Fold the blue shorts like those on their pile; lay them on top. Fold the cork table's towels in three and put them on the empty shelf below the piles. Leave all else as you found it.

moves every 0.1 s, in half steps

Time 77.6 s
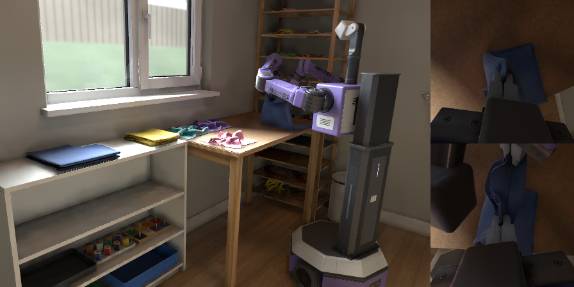C515 R620566797465584542535470589005e710548808 L597566817500593537592485537007e574540721

R459498473500488500500e461512489 L453498464500490500500 B500500476
R461498474499488502500 L452498466500488500500 B500500477
R461498474500490500500 L452500466500488500500e472504465 B500500478
R464500473500490500500 L454500466500490500500e473508468 B500500478
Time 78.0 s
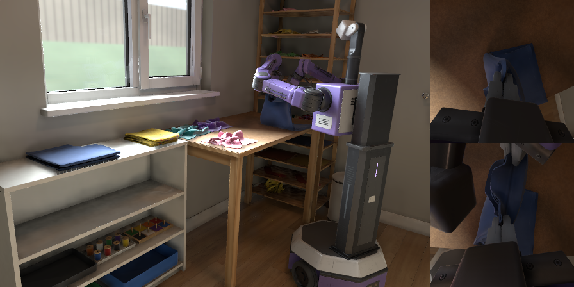C515 R620565797465584542534470589005e711549805 L597566817500593537592485538007e570540722

R464500473500490500500 L456500467500490500500 B500500479
R465498476501490503500 L459498469500490500500 B500500480
R467500476499492502500 L461498470500490500500 B500500482
R469500477500492500500e474504490 L462498472500490500500 B500500484
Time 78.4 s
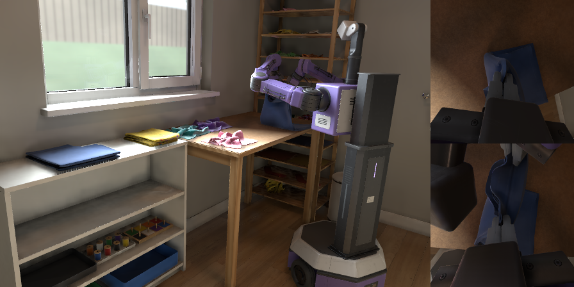C515 R619565796465584542534470589005e712549801 L596565816500593537591485538007e567541722

R470500480500492500500e474506490 L464500473500492500500 B500500485
R473500482500492500500e475506491 L466500474500492500500 B500500486
R475500482500494500500e475506491 L469500477500492500500 B500500487
R479498484500494500500 L474498480 B500500489
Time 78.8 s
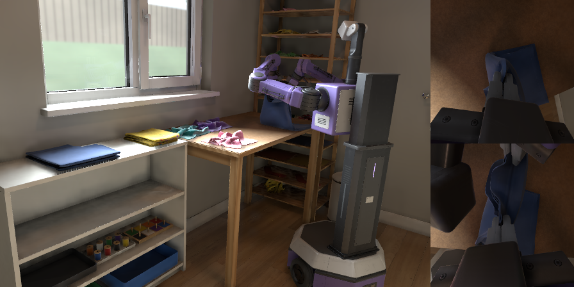C515 R618566796464584541533470590005e711550798 L595566816499593537591485539007e565541722

R480498485 L475500482499494502500 B500500491
R482498487499496502500 L477498483500494500500 B500500494
R483500488499496502500 L480498485500494500500 B500500495
R487500490500496500500 L486498487
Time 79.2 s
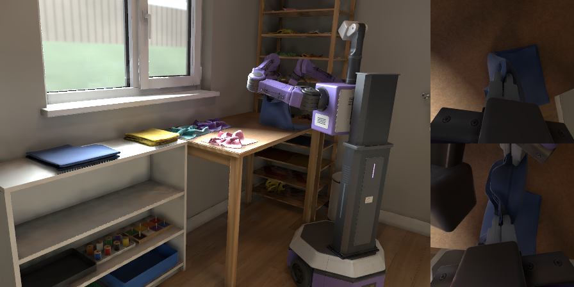C515 R616565795464584541532470590005e711551797 L593565814499593537590485540007e563541721

R491500491 L489500491e494506493
R492498492500498500500 L489500491500498500500e494508493
R495500491 L491500490 B502500500
R499500488500498500500 L495498487500498500500 B504500500
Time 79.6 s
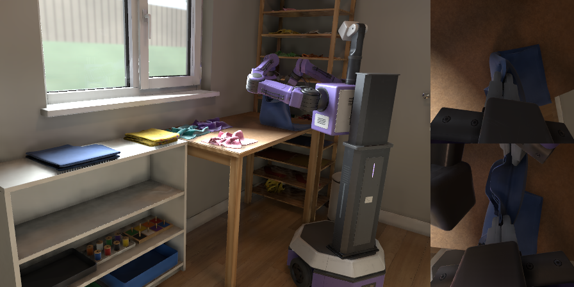C515 R615565793463584541530470590005e709550796 L591565813499593537590485541007e562542720

R501500487 L501500487 B506500500
R504500486 L504500486 B507500500
R507500484 L507500484 B508500500
R509500480e502500501 L509498480 B509500500
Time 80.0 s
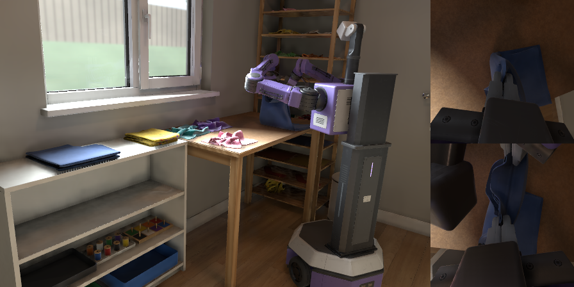C515 R615566794463584541530469590005e708549799 L591566813498593537590485541007e560542720

R510498478 L510498478 B511500500
R510498474 L509498475 B512500500
R510500474 L510500474 B513500500
R511500470 L511500470 B514500500
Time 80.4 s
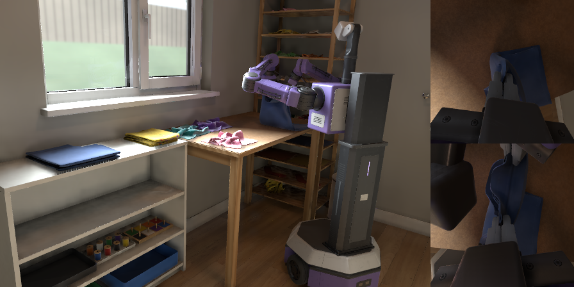C515 R615565794463584541530469590005e707548803 L591565813498593537590485541007e556541722

R512500468 L512500468 B515500500
R515500467e502492501 L512500468e492504483 B516500500
R515500467 L513500466 B517500500
R513500466 L513500466 B517500500
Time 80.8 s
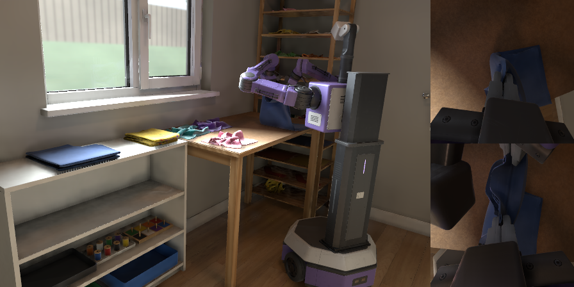C515 R615565794463584541530469590005e705546810 L591566813498593537590485541007e552542724

R514500464 L513500466 B517500500
R514500463 L514498464 B517500500
R514498463e499488497 L514498463 B517500500
R514500464 L514498464 B517500500
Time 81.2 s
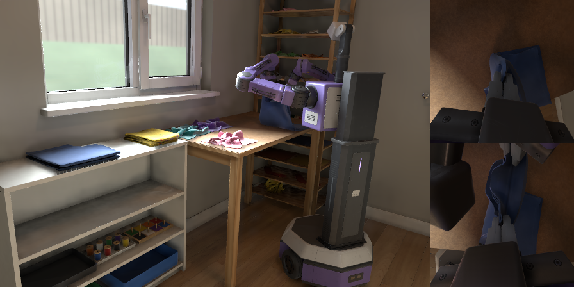C515 R615565794463584541530469590005e703543816 L591566813498593537590485541007e548541726

R514500464 L513500466 B517500500
R513500466 L513500466 B516500500
R513500466 L513500466 B515500501
R512500468 L512498468e496504485 B515500501
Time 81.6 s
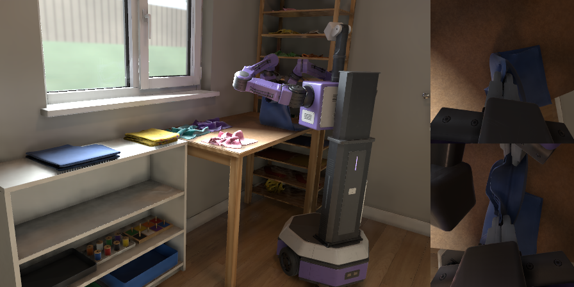C515 R615565794463584541530469590005e700539821 L591566813498593537590485541007e545541729

R511498470 L510498472 B514500500
R510500474e497492497 L510500474 B513500500
R511500476 L511500476 B511500500
R511500476 L510498478 B510500500
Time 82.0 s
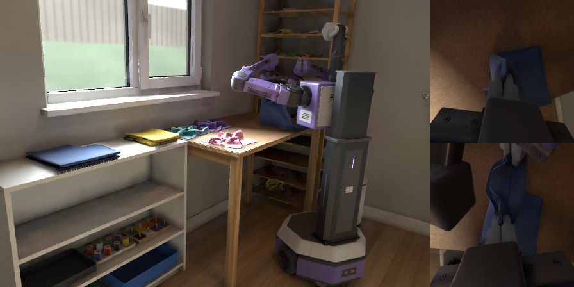C515 R614566794463584540530470590005e697537825 L591566813498593537590485541007e542541731

R509498480 L509498480 B509500500
R507498484 L507498484 B508500500
R506500487 L506500487 B507500500
R505500489 L502500490 B505500500
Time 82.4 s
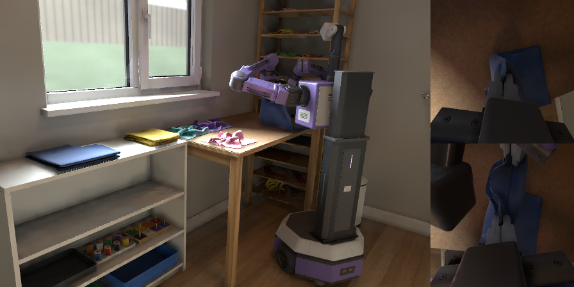C515 R615565794463584541530469590005e696535828 L591566813498593537590485541007e540541732

R504500491 L501500492
B501500500
hold
L502498501
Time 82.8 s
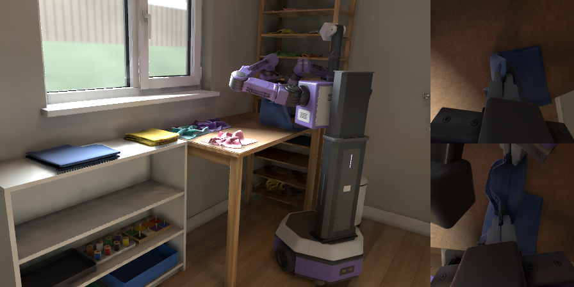C515 R615565794463584540530469590005e695534828 L591566813498593537590485541007e540541732

hold
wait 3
L500500500
hold
R505502504 L505504504500498500500
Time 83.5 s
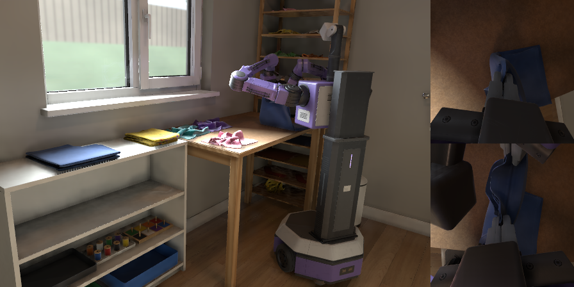C515 R615565794463584540530469590005e695534828 L591566813498593536590485541007e540541732

R515514515496504505500 L514512517495494502500
R526524529491506509500 L526522531490490502500
R534530541489506510500e553552534 L534528541488490503500
R537532545489506510500e557562534 L536532542488488503500
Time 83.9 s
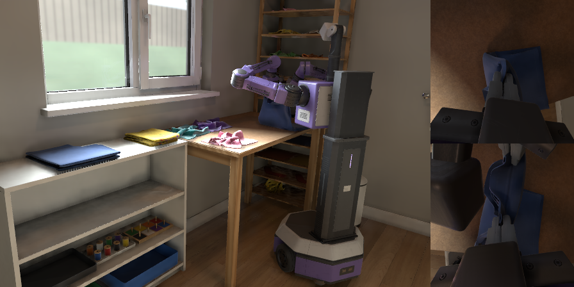C515 R619570799460584537534476591005e702539832 L595570819495595530588489547007e543539740

R537532540489506510500 L535532540488488501500
R534532537489508510500 L531530538490488502500
R534530537489508510500 L533528539490488502500
R535532540489506510500 L532530541488488503500e537494565
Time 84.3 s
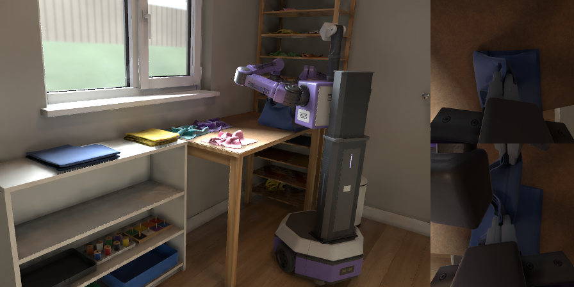C515 R625576807456583533539484591005e713550837 L602576826492597522584494554007e548536752

R533536539489506510500 L532536541488488503500
R531542538487506510500e566570503 L531542538487490505500
R529544537488506508500e566570499 L529544537489490506500
R531544538488506508500e567570492 L529542537489490506500
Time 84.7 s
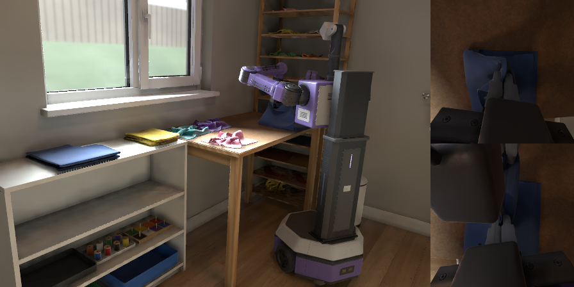C515 R631583814451583528543494590005e725563838 L607583833488598513580502560007e556535764

R532544536487506510500 L529544537489490506500
R532542536487504510500 L531542538488490508500
R532542536487504510500 L529542537488488508500
R530542535488504508500 L530540535489488506500
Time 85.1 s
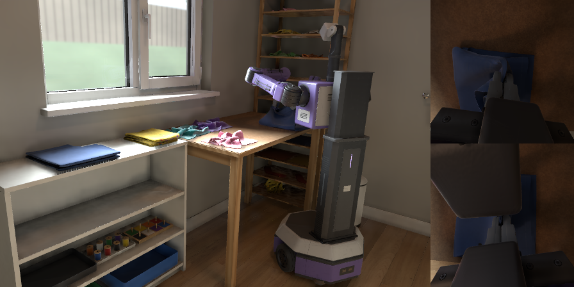C515 R637592821447582523545504589005e739574835 L613592840483599503575511565007e566536774

R527540532488504508500 L526538531489490506500e552518545
R523536528488504508500 L523536528488492508500
R522534525488504508500e550530472 L521534527490492509500
R522532525488504508500 L521532527490492509500
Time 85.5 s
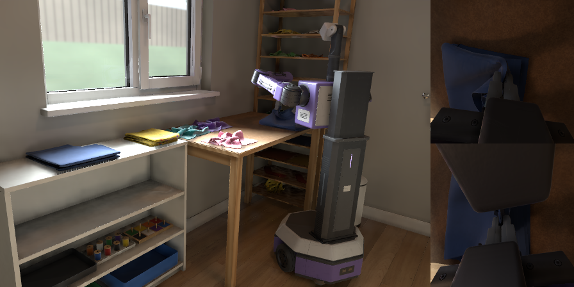C515 R641598827444581518547513587005e750580830 L617598846479598494571520568007e576539783

R522532525488502508500 L519532526490492509500
R522532525488502508500 L521532527490494507500
R522534525488502508500 L521534527490494507500
R522532525488502508500 L520530524491494509500
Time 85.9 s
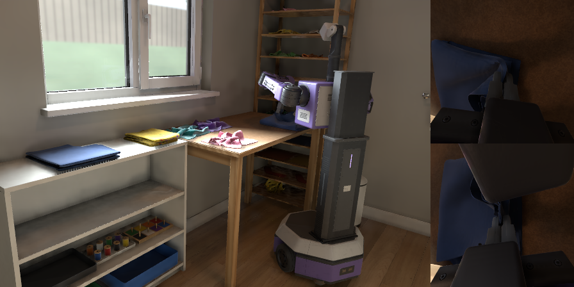C515 R645605831440579513547522585005e758583825 L621605851475596485567528569007e587543788

R519526522490502507500 L515526520491494509500
R515520515490502507500 L512520516491494509500
R511516514491500505500 L511518516491496509500
R510516513491500505500 L511518516493496510500
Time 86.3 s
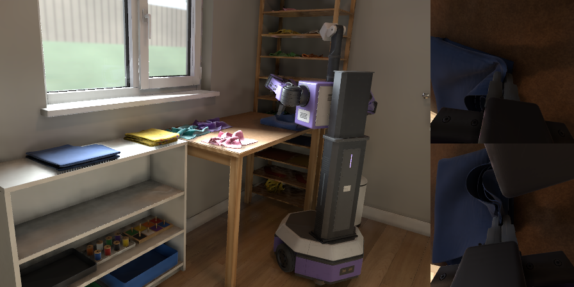C515 R648608835437577509547528584005e764583821 L624609854470593478562536570007e599547792

R511518514491500505500e523492488 L511518516493496510500
R512516512491500505500e520488489 L510514513494498508500
R508510506494500504500e514490493 L508508508
hold
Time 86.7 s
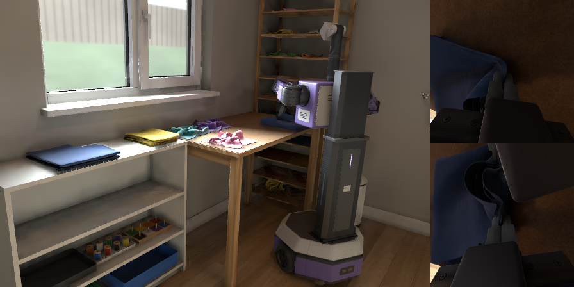C515 R649611837434575506546534582005e767582820 L626611856467591475560541569007e609552793

hold
hold
R500500500
R500500500496504498500 L500500500502496501500
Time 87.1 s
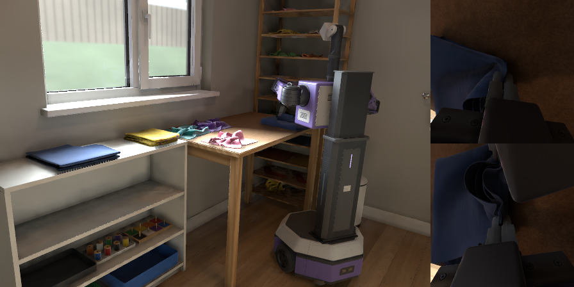C515 R649611837434575506546534582005e767582820 L625611856467591475560541569007e610552793

R502502501487514499500 L499502502507482503500
R503502499479524497500 L498502504514470504500
R504502500475530498500 L498502504517464505500
R505502498475532498500 L498502504519462506500e487494501
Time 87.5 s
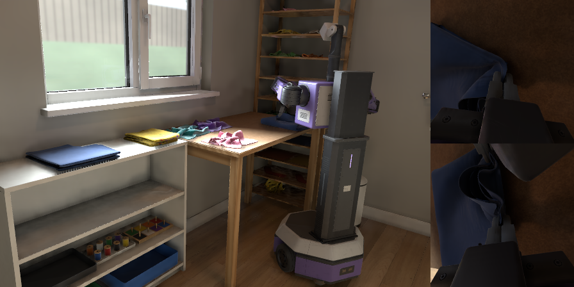C515 R650611837436577506558542570005e767581820 L626612856469592476545536582007e609550793

R505504498475534498500 L498502504519462506500
R504502500475534498500 L498502504519462506500
R504502500475532498500 L498502504517462505500
R503502497477528498512 L498502504515464506511
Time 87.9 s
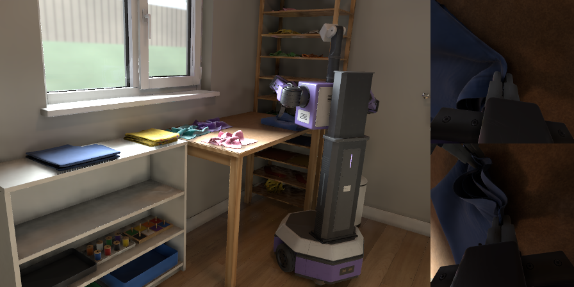C515 R651612837439579507571551548011e767581821 L626612857470593479522528594012e607549793

R503502497485518500500
R500500500494508499497 L502502501504490502500
R500500500498502499491
R500498500500500500500
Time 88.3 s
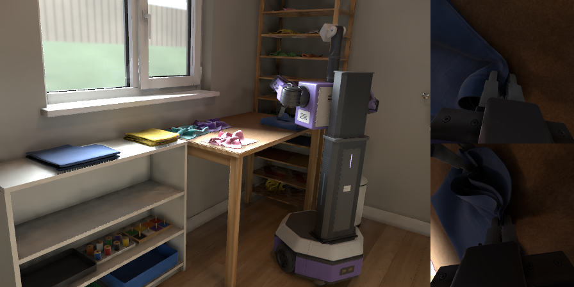C515 R651612837439579507574553541008e766581821 L626612857471593479514526596018e607548793

R500500500500500500509 L498500499
hold
hold
R500498500500500500512 L500500500500500500511
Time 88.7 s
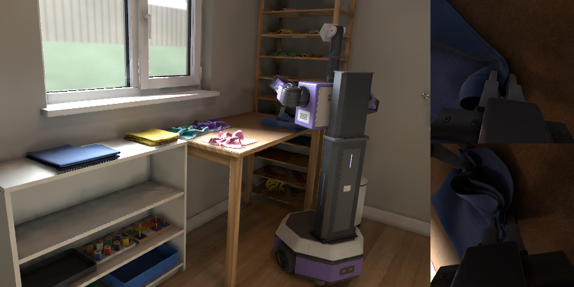C515 R651612837439579507574553541028e766580821 L625612857471593479515526596019e607548793

hold
hold
R500500500
R500500500500500500512 L500500500500500500511
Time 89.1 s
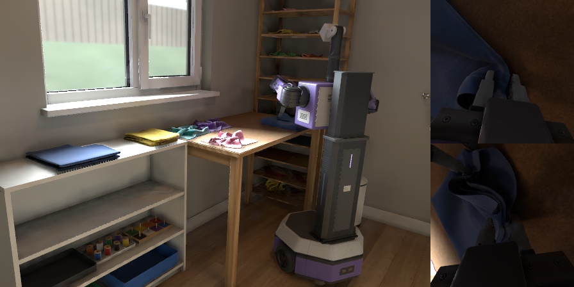C515 R651612837439579507574553541040e766580821 L625612857471593479514526596040e607548793

hold
R502498501501500498500 L499496502503500499500
R508490501502500495500 L501490507506502496500
R514482504505502489500 L502480514512502492500e473484497
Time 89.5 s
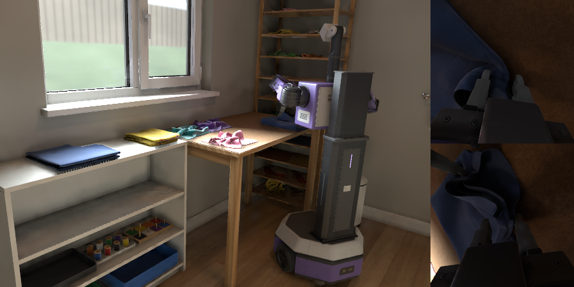C515 R652611837441580508575551542041e766580821 L625611858472594482515523596040e606548793

R517476505506502485500e492486508 L503476517515502491500
R517474505506502485500e490490509 L503474517517502492500
R517476505506502485500e493490510 L503478517517502492500
R516472503507502484510 L502472516517502490510
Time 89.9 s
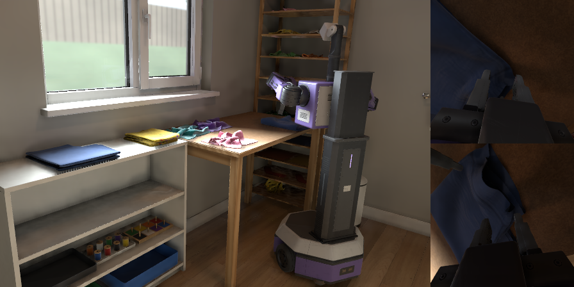C515 R655607838449585512580542543043e765577823 L626607861477597492517512598040e601544792

R507462490509498480500 L493462501519508487500
R495450476511494476510 L483448488521512483515
R488442468512492473500 L477442477522516479500e396456458
R489442466512490473510 L476440476522516479510e397468450
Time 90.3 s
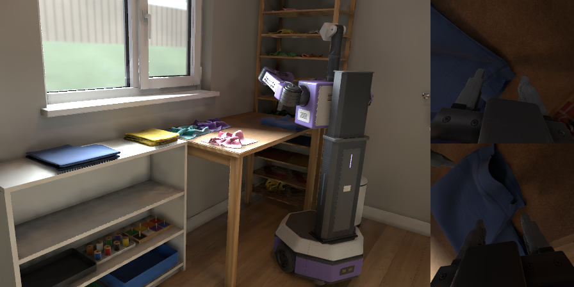C515 R655597834462591517584526548071e758571829 L623597859487599507525496597070e587536787

R490442467512490473500 L477442477524518480500e405478449
R492448473511492474500 L480448480521514483500e423486453
R495466482 L489468486511510490500
R497486492503498493500 L494486493504504495500
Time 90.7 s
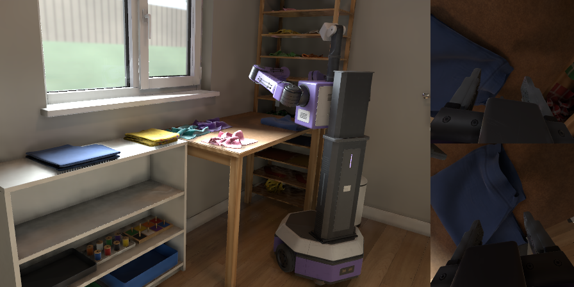C515 R653589829473594522584512553071e747561835 L620589856498598520532482593070e572533778

hold
hold
hold
B498500500
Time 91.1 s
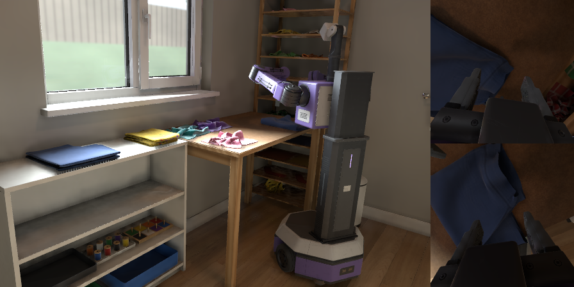C515 R653589830474594521584511553071e747561835 L620589856498598520532482593070e572533778

B488500500
B473500500
B458500501
L504492491 B449500501
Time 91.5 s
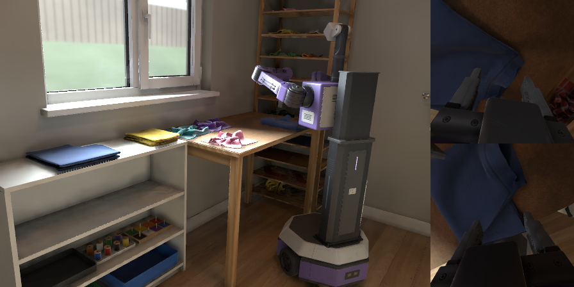C515 R658589818474594521584512553071e750561826 L625589844498598519532482593070e575533768

B447500501
B453500501
B466500500
B484500500
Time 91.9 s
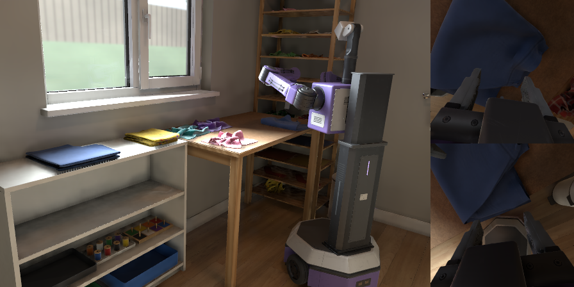C515 R665589800473594522584511553071e757561808 L631589827498598520532482593070e582533750

hold
hold
hold
hold
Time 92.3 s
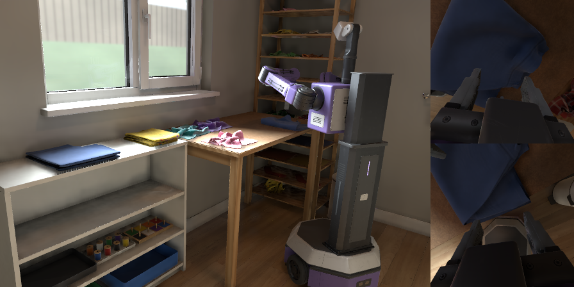C515 R664589802474594521584511553071e757561807 L631589828498598519532482593070e582533749

hold
hold
hold
hold
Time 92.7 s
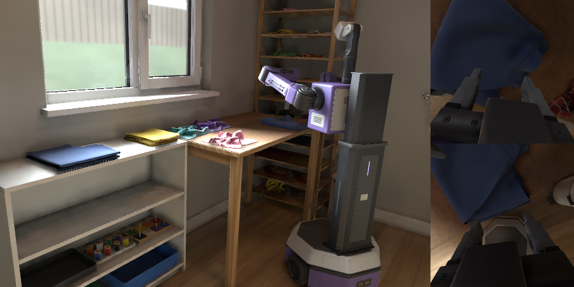C515 R664589802473594521584511553071e757561807 L631589828498598520532482593070e583533749

hold
R481502489502496490504 L480502491503506497504
R462506483504490480500 L456506485504512495500
R445508476505488474500 L438508481505516493500
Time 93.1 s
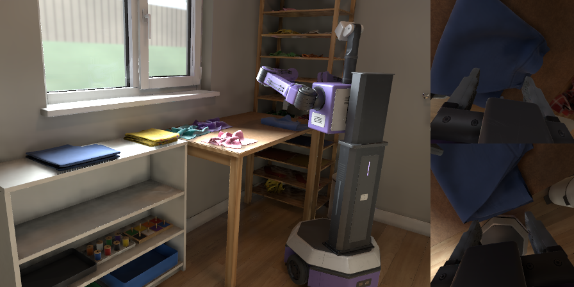C515 R660590800480595522582504557075e752558809 L626590826500598521536480591074e579534747

R442508474503488473500e399466514 L435508480506516492500e437526455
R446508474503488473500e398468507 L439508480506516492500e443530457
R448508475505486474500e400468499 L444508479505518493500e446530454
R448506475505486474500e401464491 L441508480505518493500e452528455
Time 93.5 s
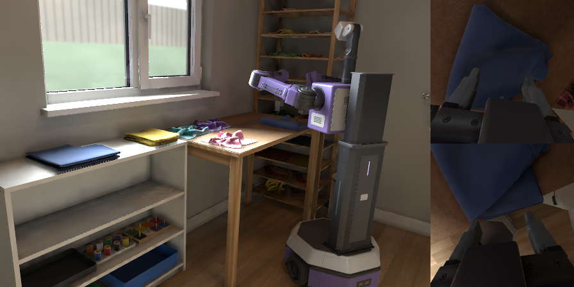C515 R650591795495597524577488563075e733552810 L615591822508597525545474586074e568539738

R446506474505486474500e404466486 L441508480505518493500e457528455
R446506474505488474500e405470478 L438508481505516493500e458528453
R448510475504488476500 L443510481505516493500
R457518483503490479500 L453516488505514493500
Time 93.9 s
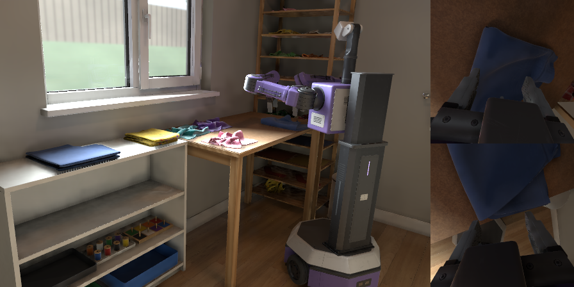C515 R640593790510596527568474568075e715546806 L604593819515595527553469579074e560544729

R467526490502492481500 L466526492505512493500
R476530496501492483500 L473530497505510493500
R477532498502492486500 L477532498502508495500
R477532498502492486500e457520483 L475532498502508495500
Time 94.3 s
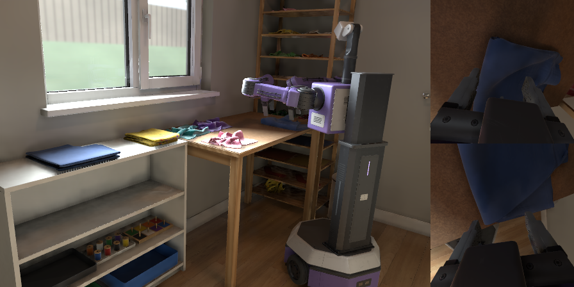C515 R635599789519594529561466571075e704546802 L599599818520594529556465575074e556548725

R477532497502494486500 L477532498502508495500
R484520497 L483522499
hold
hold
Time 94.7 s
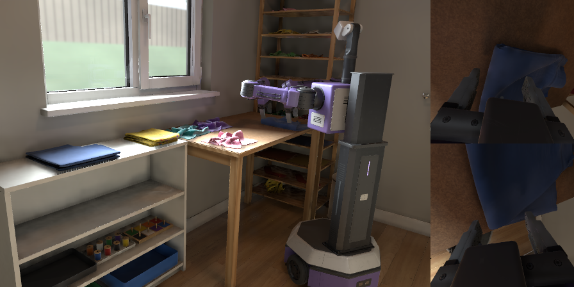C515 R632602789524593530558462572075e699548800 L596602818523593529558463573074e555551723

L503498499
R502500501
R500504500498500499504 L502504501500500500504
R502524505497500503500 L507522510497500501500e506516516
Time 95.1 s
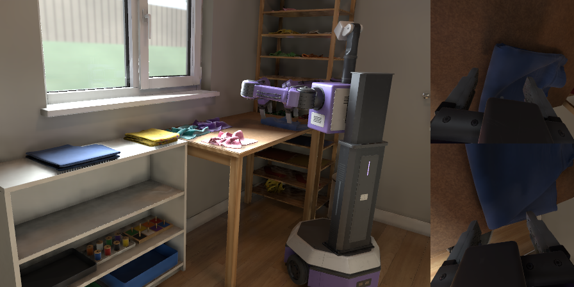C515 R632603789523593529558463572079e699548800 L596603818523593529558463573078e555551723

R504544511494500504500 L513544519494502504500
R506560516492500508500 L517560525492500508500
R503560517492500508500 L517560525492500508500
R502546510e514552508 L511546516
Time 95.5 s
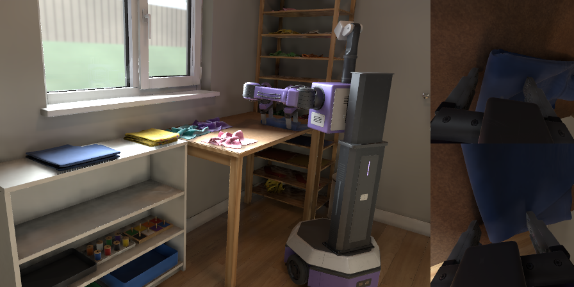C515 R633613792520595525559468574079e702557802 L599613822520595524559469574078e558554729

R501530503 L504530506e507512514
R501520498 L500520500
R500514500500500500491 L500514500502500501491
R503514503502500496500 L504514502503500497500
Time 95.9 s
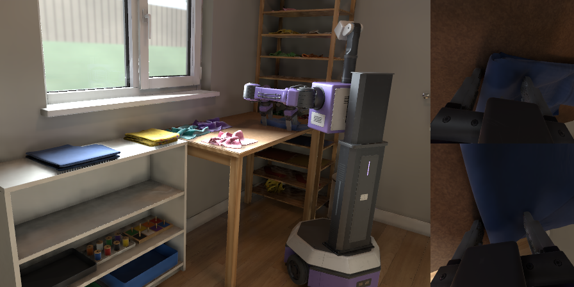C515 R633616791519595524560469574069e703561803 L599616822519595525559469574069e559555731

R507510510505500493491 L508510508504500495492
R508510512508500492500 L509508510508500492500
R511508516510500491490e495498498 L510506513510500491490
R512508518514500489490 L512508516513500490490
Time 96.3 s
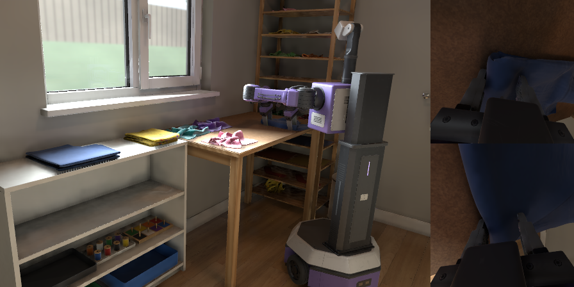C515 R634616792522593528558464573051e702560802 L600616823523593528558464573052e559557730

R512506516515500487493 L512506516514500489492
R513508519517500486500 L512508518516500488500
R516510523517500486490 L510506517517500486494
R513508519521498483500 L510508517520500485500
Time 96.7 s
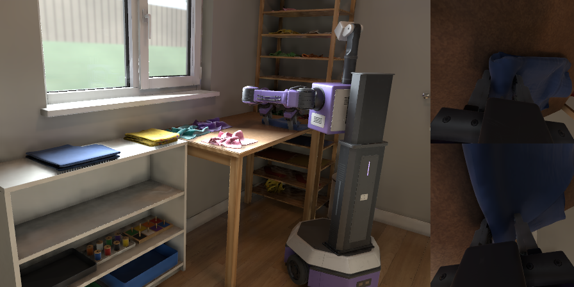C515 R635616793529589536556454569040e699557800 L601616825530588537555453569038e557559727

R512508518524498480490 L511506516523500482493
R513510521525498478490 L508508517524500480500
R511506520524500480492e465486476 L507506514523500482490
R511508520517500486500e479496484 L507506514516500488490e494526480
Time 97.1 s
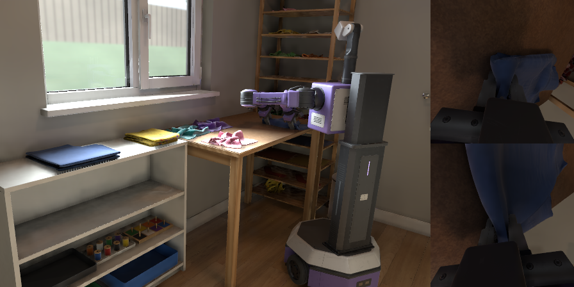C515 R636616795539578548549438561023e693552796 L603616826539578548549438561022e555563722

R508504512508500492492e491496491 L506502511508500492492e498514490
R507502510503500497500 L506502507e500508500
R504498506 L503498508e501500503
R503498503
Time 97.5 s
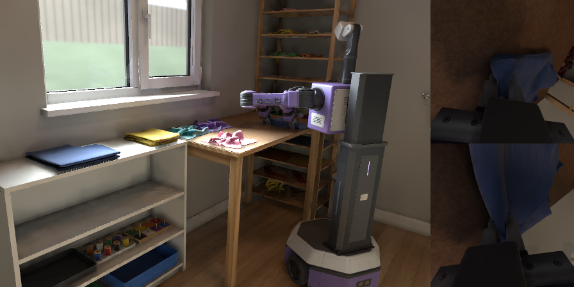C515 R637616797540577550548436560017e692552795 L603616828541577550548436560018e554565721

hold
L500500500502498501507
R500500500500500500492 L500500500502500501490
R502500501500500500492 L502500501500500500500
